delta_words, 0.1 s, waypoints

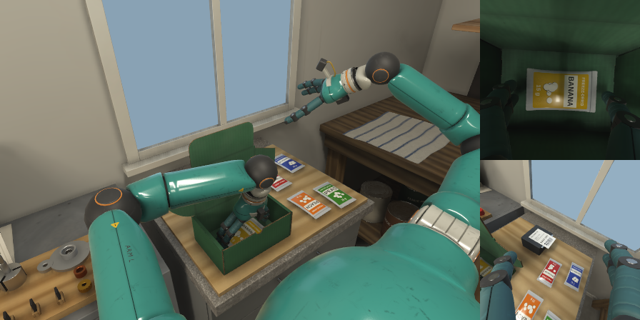R 152 317 809, -71 52 47, 40 -26 88, 126, tips 0 -75 146, 12 74 147, -12 74 147. L -7 586 597, -17 95 25, 81 0 58, 126, tips 0 72 145, 12 -71 147, -12 -71 147. Base. Camera 1504, -2 53 85, 100 3 0

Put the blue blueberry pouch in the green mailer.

R right 5 down 5 away 5 tipaway 0i500500500m500500500 L up 10 tipaway 0t500501500i500500500m500500500 B500500500
